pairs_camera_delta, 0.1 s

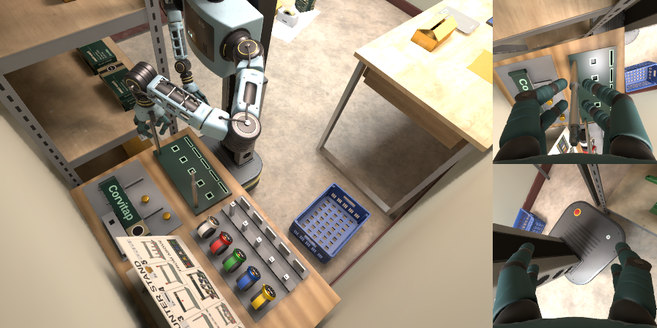R -272 -306 1679, 23 88 42, -92 5 40, 112, tips 19 -66 131, 19 66 131, -19 66 131, -19 -66 131. L -302 -114 1022, -9 52 85, 90 -32 29, 20, tips 19 18 131, 19 -18 131, -19 -18 131, -19 19 131. Base. Camera 1880, 9 -52 -85

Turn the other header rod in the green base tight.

R: position x=+0 y=+0 z=+0 rotation rx=+0.0 ry=-0.1 rz=+0.1 thumb thumb_x=+0 thumb_y=+0 thumb_z=+0 index index_x=+0 index_y=+0 index_z=+0 middle middle_x=+0 middle_y=+0 middle_z=+0 ring ring_x=+0 ring_y=+0 ring_z=+0 | L: position x=+8 y=-7 z=+5 rotation rx=+3.5 ry=-20.1 rz=-32.7 grip=-1 thumb thumb_x=+0 thumb_y=+0 thumb_z=+0 index index_x=+0 index_y=+0 index_z=+0 middle middle_x=+0 middle_y=+0 middle_z=+0 ring ring_x=+0 ring_y=-1 ring_z=+0 | base forward=+0 left=+0 turn_left=+0.0
